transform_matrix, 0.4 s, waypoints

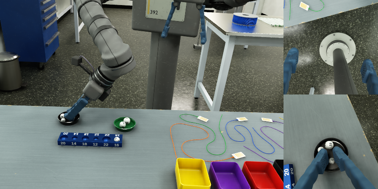R 665 -186 24, 9 -60 -80, -99 -15 0, 10. L 399 118 245, 0 0 -100, -13 -99 0, 124. Camera 1300 179 480, -86 -19 -47, -24 97 6
right matrix: 0.115 -0.989 0.093 0.665 -0.787 -0.148 -0.599 -0.186 0.606 -0.005 -0.796 0.024; gripper: 0.010
left matrix: 0.992 -0.127 0.000 0.399 -0.127 -0.992 0.000 0.118 0.000 0.000 -1.000 0.245; gripper: 0.124

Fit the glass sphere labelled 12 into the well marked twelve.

right matrix: 0.161 -0.979 0.129 0.670 -0.779 -0.206 -0.592 -0.179 0.606 -0.005 -0.795 0.052; gripper: 0.007
